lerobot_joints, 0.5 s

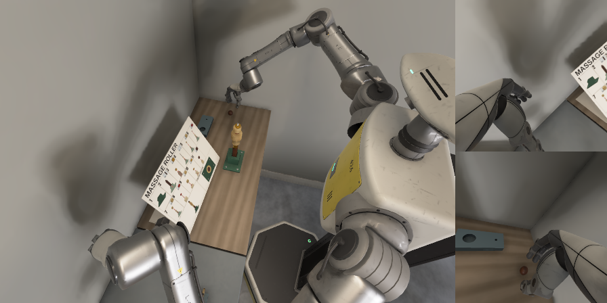R joints 83 75 -115 88 -124 35 -94, 633 -478 148, -1 1 -100, 89 -46 -2, 45, tips 14 20 134, 26 81 136, 7 82 135, -11 43 71. L joints 23 53 -2 126 48 -98 36, 582 397 340, 0 0 -100, -100 0 0, 104, tips 9 10 133, 25 -112 135, 7 -113 135, -11 -113 131. Torso joints 838. Base. Camera 302 432 982, 21 -56 -80, -91 -40 4
{"right_j1.pos": 82.7, "right_j2.pos": 74.9, "right_j3.pos": -114.9, "right_j4.pos": 88.0, "right_j5.pos": -123.9, "right_j6.pos": 35.3, "right_j7.pos": -93.9, "right_grip.pos": 44, "right_thumb_x.pos": 13.5, "right_thumb_y.pos": 19.7, "right_thumb_z.pos": 134.1, "right_index_x.pos": 25.5, "right_index_y.pos": 81.1, "right_index_z.pos": 135.6, "right_middle_x.pos": 6.8, "right_middle_y.pos": 81.7, "right_middle_z.pos": 135.3, "right_ring_x.pos": -10.6, "right_ring_y.pos": 43.3, "right_ring_z.pos": 71.4, "left_j1.pos": 23.1, "left_j2.pos": 53.4, "left_j3.pos": -2.3, "left_j4.pos": 126.4, "left_j5.pos": 47.7, "left_j6.pos": -97.8, "left_j7.pos": 35.7, "left_grip.pos": 100, "left_thumb_x.pos": 8.8, "left_thumb_y.pos": 9.9, "left_thumb_z.pos": 133.1, "left_index_x.pos": 24.9, "left_index_y.pos": -112.5, "left_index_z.pos": 134.8, "left_middle_x.pos": 6.5, "left_middle_y.pos": -112.6, "left_middle_z.pos": 135.3, "left_ring_x.pos": -11.3, "left_ring_y.pos": -113.2, "left_ring_z.pos": 131.3, "t1.pos": 838.3, "forward.pos": 0.0, "left.pos": 0.0, "turn_left.pos": 0.0}

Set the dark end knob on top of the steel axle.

{"right_j1.pos": 74.0, "right_j2.pos": 65.9, "right_j3.pos": -112.9, "right_j4.pos": 70.7, "right_j5.pos": -120.1, "right_j6.pos": 38.5, "right_j7.pos": -84.4, "right_grip.pos": 44, "right_thumb_x.pos": 13.6, "right_thumb_y.pos": 19.4, "right_thumb_z.pos": 133.8, "right_index_x.pos": 25.6, "right_index_y.pos": 81.2, "right_index_z.pos": 135.6, "right_middle_x.pos": 6.7, "right_middle_y.pos": 81.5, "right_middle_z.pos": 135.1, "right_ring_x.pos": -10.6, "right_ring_y.pos": 43.2, "right_ring_z.pos": 71.6, "left_j1.pos": 22.9, "left_j2.pos": 53.4, "left_j3.pos": -2.2, "left_j4.pos": 126.4, "left_j5.pos": 47.7, "left_j6.pos": -97.7, "left_j7.pos": 35.7, "left_grip.pos": 100, "left_thumb_x.pos": 8.8, "left_thumb_y.pos": 9.9, "left_thumb_z.pos": 133.1, "left_index_x.pos": 24.9, "left_index_y.pos": -112.5, "left_index_z.pos": 134.9, "left_middle_x.pos": 6.5, "left_middle_y.pos": -112.6, "left_middle_z.pos": 135.3, "left_ring_x.pos": -11.3, "left_ring_y.pos": -113.2, "left_ring_z.pos": 131.3, "t1.pos": 839.3, "forward.pos": 0.0, "left.pos": 0.1, "turn_left.pos": 0.0}
